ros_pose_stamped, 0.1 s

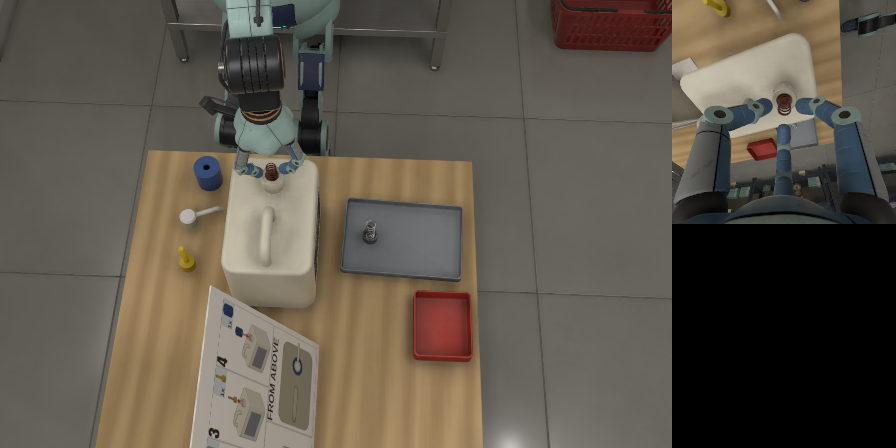R 553 121 232, 0 0 -100, -73 68 0, 31, tips 0 -24 146, 21 12 146, -20 12 146. Camera 1185 313 1310, -44 -6 -89, -12 99 -1
pose: {position: {x: 0.5526, y: 0.1210, z: 0.2318}, orientation: {x: 0.398, y: -0.918, z: 0.000, w: 0.002}}
gripper: {position: 0.0314}
thumb: {thumb_x: 0.0000, thumb_y: -0.0238, thumb_z: 0.1460}
index: {index_x: 0.0206, index_y: 0.0120, index_z: 0.1464}
middle: {middle_x: -0.0204, middle_y: 0.0116, middle_z: 0.1462}

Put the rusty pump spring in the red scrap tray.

pose: {position: {x: 0.5530, y: 0.1213, z: 0.2161}, orientation: {x: 0.398, y: -0.918, z: 0.000, w: 0.001}}
gripper: {position: 0.0236}
thumb: {thumb_x: 0.0000, thumb_y: -0.0200, thumb_z: 0.1465}
index: {index_x: 0.0173, index_y: 0.0098, index_z: 0.1468}
middle: {middle_x: -0.0172, middle_y: 0.0100, middle_z: 0.1465}
